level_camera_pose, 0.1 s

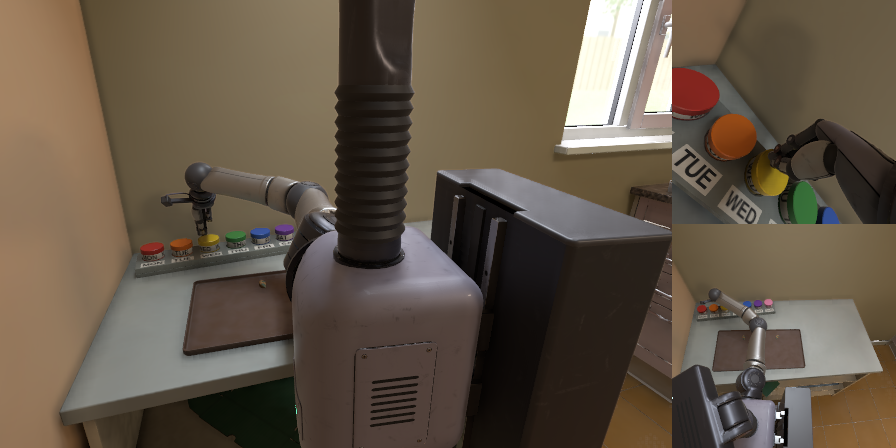R -373 382 967, 0 100 0, -35 0 94, 0, tips 12 38 104, 20 41 105, 4 41 105, -9 36 47. Base. Camera 461, 0 35 94, 100 0 0
R407595492500600500465500594000t500500500i500500500m500500500r500500500 B500500500

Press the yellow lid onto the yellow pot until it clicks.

R410598493500600500469500595000t502509496i498494498m500495497
